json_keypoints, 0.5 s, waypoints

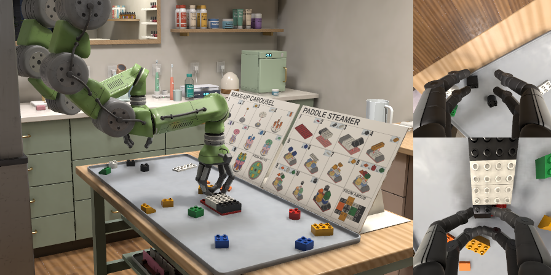R 455 -200 849, 0 0 -100, -100 0 0, 24, tips 18 -19 145, 18 21 145, -18 5 140, -18 -5 140. L 419 301 900, 0 0 -100, 86 -51 0, 43, tips 18 29 147, 18 -30 146, -18 -30 147, -18 30 147. Base. Camera -305 -1506 1348, 48 85 -21, 87 -49 0
{"right": {"points": [455.1, -199.6, 969.3, 477.4, -200.0, 849.3, 433.1, -200.1, 849.3], "thumb": [18.4, -19.2, 144.9], "index": [18.4, 21.1, 145.4], "middle": [-18.4, 4.6, 140.1], "ring": [-18.4, -4.9, 140.1]}, "left": {"points": [418.7, 301.2, 1020.3, 445.9, 284.4, 900.4, 391.7, 316.9, 900.1], "thumb": [18.5, 29.5, 146.9], "index": [18.4, -29.7, 146.1], "middle": [-18.4, -29.6, 147.0], "ring": [-18.4, 30.2, 147.0]}, "base": [0.0, 0.0, 0.000]}

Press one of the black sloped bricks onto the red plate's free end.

{"right": {"points": [454.3, -199.8, 960.7, 469.6, -199.7, 840.8, 439.9, -199.9, 840.7], "thumb": [18.4, 14.2, 126.8], "index": [18.4, -27.1, 114.6], "middle": [-18.4, -24.3, 120.2], "ring": [-18.4, 24.1, 120.2]}, "left": {"points": [418.9, 301.3, 1020.0, 446.1, 284.5, 900.1, 391.8, 317.1, 899.9], "middle": [-18.4, -29.5, 147.0], "ring": [-18.4, 30.1, 147.0]}, "base": [-0.1, 0.0, 0.000]}
